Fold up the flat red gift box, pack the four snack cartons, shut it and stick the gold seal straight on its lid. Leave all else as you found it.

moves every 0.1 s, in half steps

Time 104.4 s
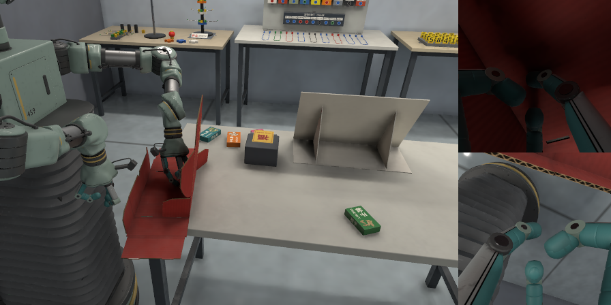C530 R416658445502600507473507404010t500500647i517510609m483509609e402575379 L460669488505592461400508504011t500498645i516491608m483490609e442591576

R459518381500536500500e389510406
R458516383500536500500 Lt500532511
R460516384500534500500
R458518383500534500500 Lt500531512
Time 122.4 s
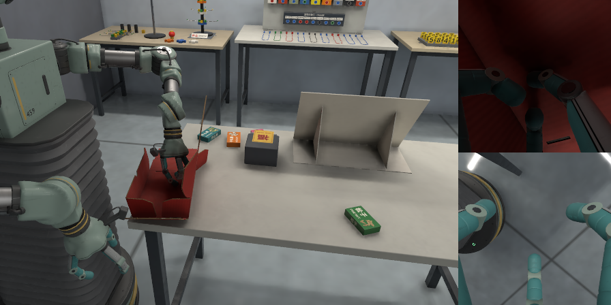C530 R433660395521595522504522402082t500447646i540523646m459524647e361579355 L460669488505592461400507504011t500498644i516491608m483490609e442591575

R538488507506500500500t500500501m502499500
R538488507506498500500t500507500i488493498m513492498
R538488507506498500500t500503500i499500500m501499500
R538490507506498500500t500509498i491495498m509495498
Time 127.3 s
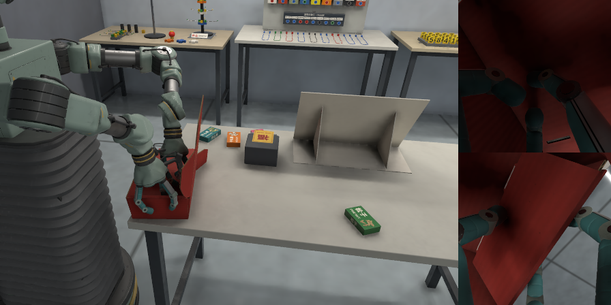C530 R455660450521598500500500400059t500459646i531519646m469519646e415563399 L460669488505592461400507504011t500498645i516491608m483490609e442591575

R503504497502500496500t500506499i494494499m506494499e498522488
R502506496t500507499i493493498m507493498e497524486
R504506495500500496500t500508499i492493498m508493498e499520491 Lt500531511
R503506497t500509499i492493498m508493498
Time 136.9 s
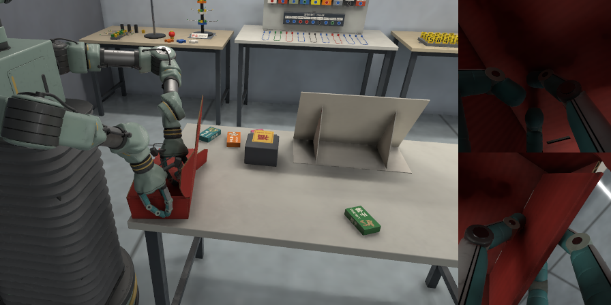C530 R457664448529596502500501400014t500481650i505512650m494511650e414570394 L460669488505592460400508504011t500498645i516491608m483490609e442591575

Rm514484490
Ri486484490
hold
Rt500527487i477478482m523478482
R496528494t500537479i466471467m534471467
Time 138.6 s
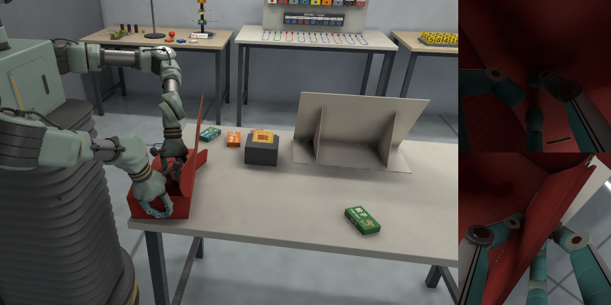C530 R458664447529594518505517402010t500481651i505509649m495509649e408574385 L460669488505592461400507504011t500498645i516491608m483490609e442591575

hold
hold
hold
R494516498506498502500
R494512498512498503500
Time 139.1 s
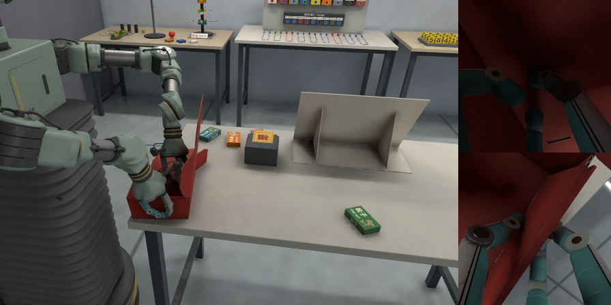C530 R458664447528594519505518402010t500481651i504509649m495509649e408574385 L460669488505592461400507504010t500499645i516491608m483490609e442591575

R495510496516496504500
R495508496516496502500
R495504496516494502500 Lt500531511
R494502498517494501500e482512480
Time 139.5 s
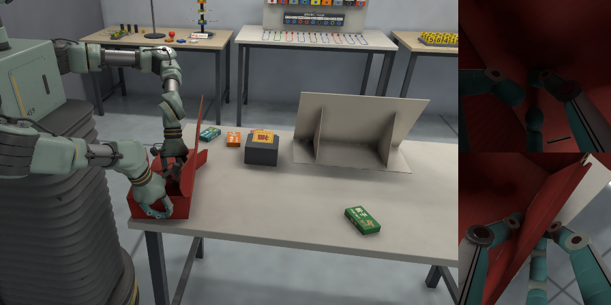C530 R458664447528593526507525403011t500480651i504509649m495509649e405576381 L460669488505592461400507504010t500499645i516491608m483490609e442591575

R494498498518494503500
R494496498519494501500
Rt500546469
hold
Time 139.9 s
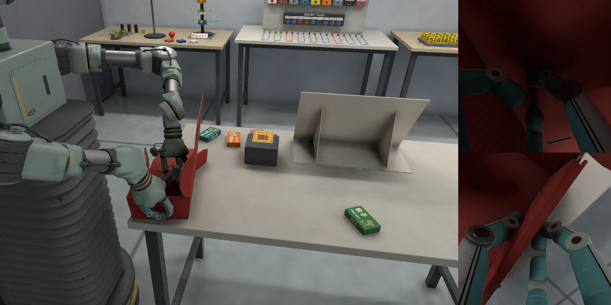C530 R458664446526591533509532406011t500479651i504509649m495509649e403577379 L460669488505592461400507504010t500499645i516491608m483490609e442591576

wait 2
R495494502t500540476i464474463m536474463
R493494501t500519488i485487484m515487484
R490492504498500499500t500491496i515505497m485505497
R489490506492502494500t500484496i526511498m474511498 Lt500530511
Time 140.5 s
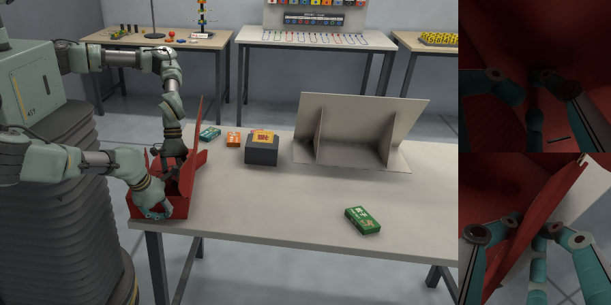C530 R457665446526590534509532406015t500477650i505510646m494510647e402577379 L460668488505592461400507504010t500500645i516491608m483490609e442591576

R488488508486504492500t500484496
R486494507483506493500t500487497i522507501m480507501
R488496508482506492500t500493497i510502500m491502500 Lt500529511
R489494506482508492500i504500500
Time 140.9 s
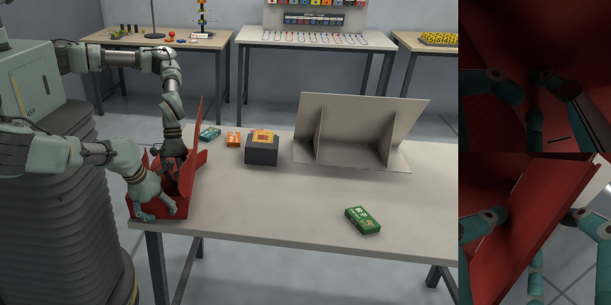C530 R455663448531592524508523403061t500459646i532519647m469519647e404574381 L460668488505592460400507504010t500500645i516491608m483490609e442591575

R491494507480508492500t500500499 Lt500528511
R491494507480508492500t500502500 L488522502
R490496509480506492500t500503501 L486492503504488506500
R489496506482508492500t500504501e527482539 L485458505505476509500t500528510
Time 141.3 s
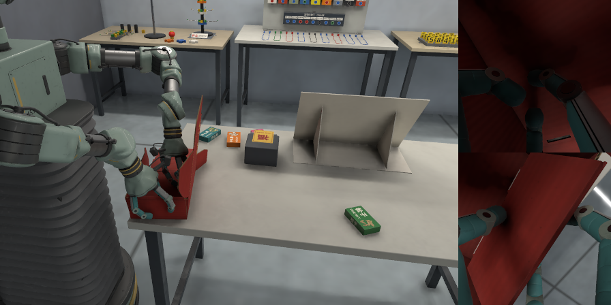C530 R454662449536592512504512401061t500459645i532519647m468519647e408572386 L460668488505592461400507503010t500501647i516491608m483490609e442591575

R489496506482508492500i492495498m508495498e529482545 L483424504504468510500t500526509
R489492506482508492500e527484539 L486400503504462510500t500519504
Rt500504500i492495498m509495498e521492533 L478392502504454512500t500487496
R493494506493502497500t500507499i495496499m506496499 L462402497502444516500t500479494
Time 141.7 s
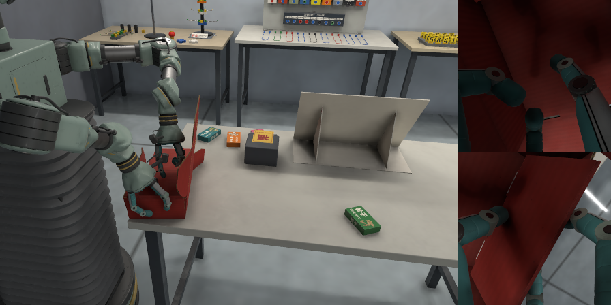C530 R453661449540592501500501400051t500461646i526516645m474515645e412569392 L458654488507593465402501483027t500527656i516491608m483490609e442582576

Rt500508499i496496499m505496499 L439432490502432522500t500478493
Rt500508499i495495499m505495499 L418462483501424529500t500485494
Rt500507499i494494499m505495499 L401486478502418531500t500491496
Rt500505500i497495500m502497500 L395496476500414530500
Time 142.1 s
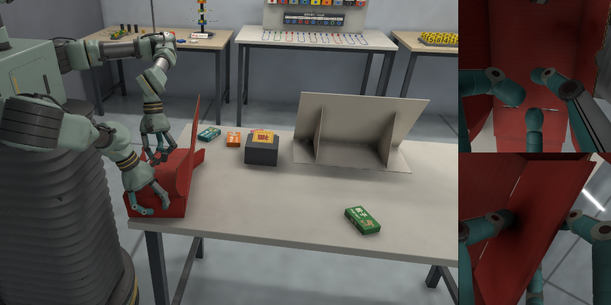C530 R452661449541591500500500400041t500466646i523514645m478513645e413569393 L448646487507594468414490449012t500503648i516491608m483490609e442578574

R498498499t500503500i499497501m500498501 L393498475500412530500
Ri501499501m499499501 L398500475501412529500
L410514471501416529500
Rt500501500m499500501 L430532466503424525500
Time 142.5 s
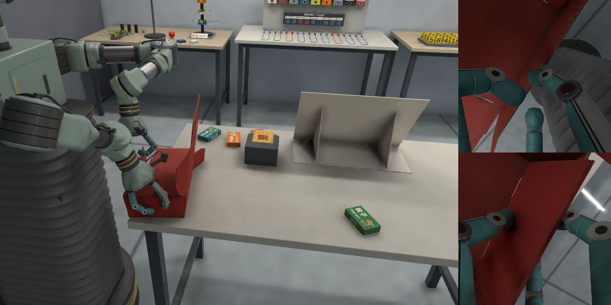C530 R452661449541591500500500400038t500468646i522512646m479511646e413569392 L429646482506596473458478412010t500500647i516491608m483490609e445582565

Ri501500500m499501500 L459550463502440520500
Rt500500501i500501500m501501500 L487556464502456516500
Rm501501500 L515544474502474510500
L533526483500486504500
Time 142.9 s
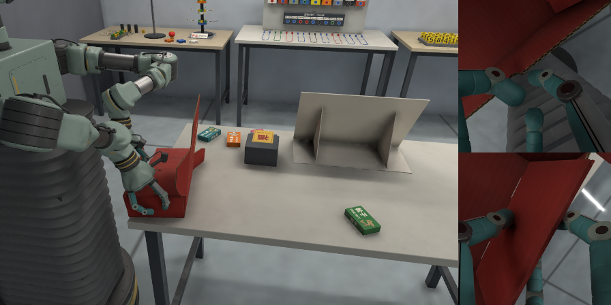C530 R452661449541591500500500400039t500467647i522513646m479512646e413569392 L425655476503597476488476404010t500500647i516491608m483490609e445592557

L538508492
Rt500500499i501500500m499500500 L534500497
L529496499
L524496499
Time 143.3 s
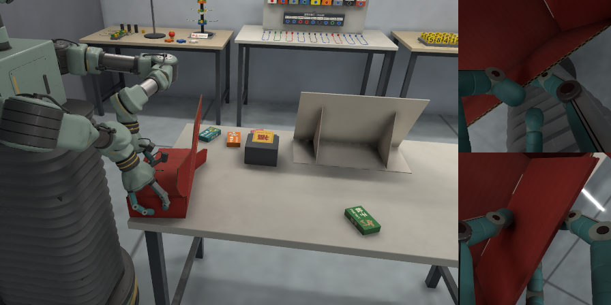C530 R452661449541591500500500400041t500466647i523514646m479513646e413569392 L430656475503597476490476403010t500500647i516491608m483490609e445592557

L515496500
Lt500501500
Rt500501500 L502496501500500500500
hold
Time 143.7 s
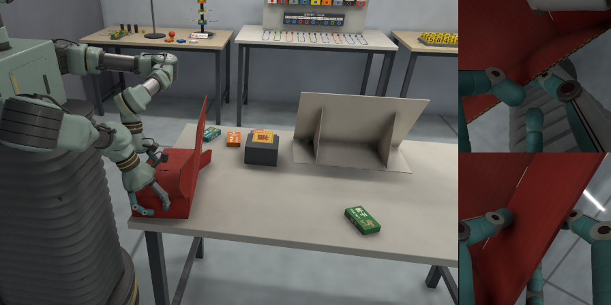C530 R452662449541591500500500400042t500466646i524515646m478513646e413569392 L433656475503597476490476403010t500499646i516491608m483490609e445592558

Lt500501501
L497498501
Lt500501501
hold
Lt500501501
hold
R497496503 Lt500501500
Lt500501500
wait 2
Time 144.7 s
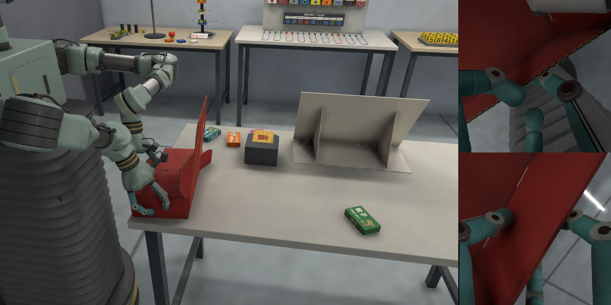C530 R452661449541591500500500400042t500466646i524515646m478513646e413569393 L433656475503597476490476403010t500500647i516491608m483490609e445592558

L488496514500504500500
L477488529500506500500
L476462542502500501500
L484434548503488503500t500499500
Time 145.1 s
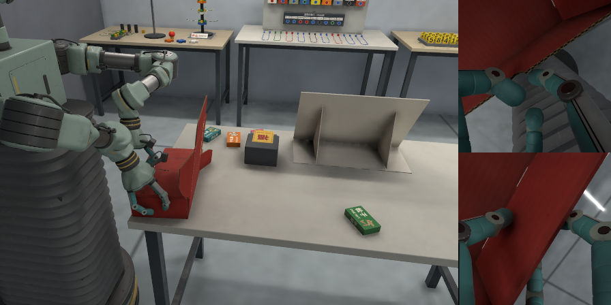C530 R452661449541591500500500400042t500466647i524515646m478513646e413569393 L430653480503597476489477403010t500501647i516491608m483490609e445591561

L503404545505476504500
L519388538504466506500
L538380529504458506500
L551380523503452508500
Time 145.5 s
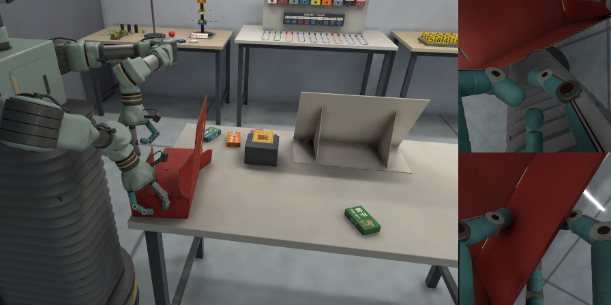C530 R452661449541591500500500400042t500466647i523515646m478513646e413569393 L433638485504598479506478403010t500500647i516491608m483490609e444579567

L562380517503448508500
L567380515502448510500
L568378513502448510500
L568380513503448508500
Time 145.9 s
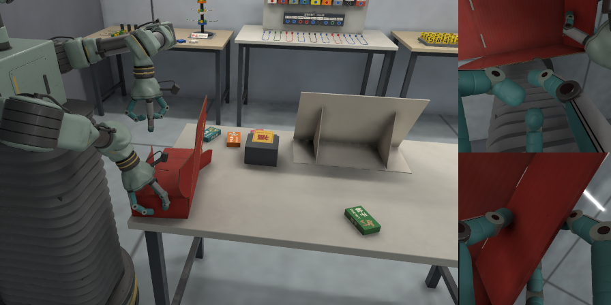C530 R452661449541591500500500400042t500466647i523515646m478513646e413569393 L444618488505598482536481409010t500500647i516491608m483490609e443567569

L568380513503448508500
L570382514501448507500e485434483
L579392513501448507500
L589406511500448506500
